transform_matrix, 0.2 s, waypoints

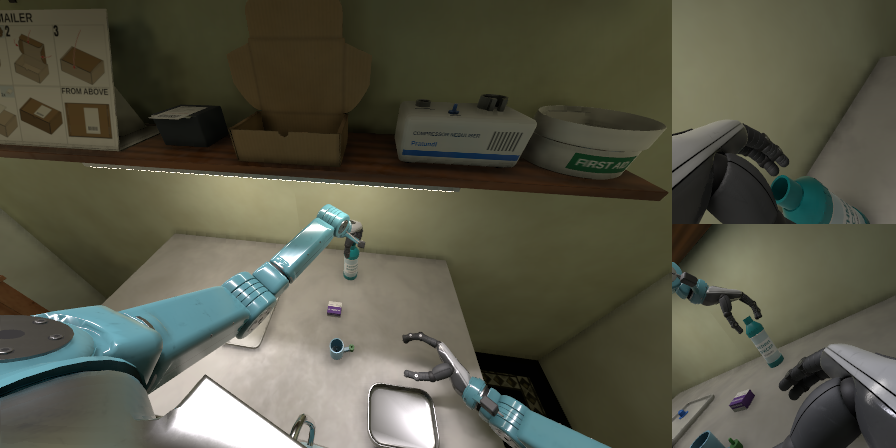R 397 -31 880, -25 93 -27, 97 26 -1, 70, tips 15 5 125, 21 89 126, 4 89 125. L 625 227 960, 5 0 -100, -100 2 -5, 70, tips 15 -4 125, 21 -89 126, 4 -89 125. Base. Camera 107 38 1514, 69 34 -64, 44 -90 0
right matrix: -0.058 0.966 -0.251 0.397 0.268 0.258 0.928 -0.031 0.962 -0.013 -0.274 0.880; gripper: 0.070; thumb: 0.015 0.005 0.125; index: 0.021 0.089 0.126; middle: 0.004 0.089 0.125
left matrix: -0.020 -0.999 0.048 0.625 -1.000 0.020 -0.002 0.227 0.001 -0.048 -0.999 0.960; gripper: 0.070; thumb: 0.015 -0.004 0.125; index: 0.021 -0.089 0.126; middle: 0.004 -0.089 0.125
base: 0.000 0.000 0.000

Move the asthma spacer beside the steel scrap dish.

right matrix: -0.056 0.967 -0.248 0.397 0.274 0.254 0.928 -0.031 0.960 -0.016 -0.280 0.880; gripper: 0.069; thumb: 0.015 0.004 0.124
left matrix: -0.021 -0.999 0.038 0.625 -1.000 0.021 -0.003 0.227 0.002 -0.038 -0.999 0.939; middle: 0.004 -0.090 0.125
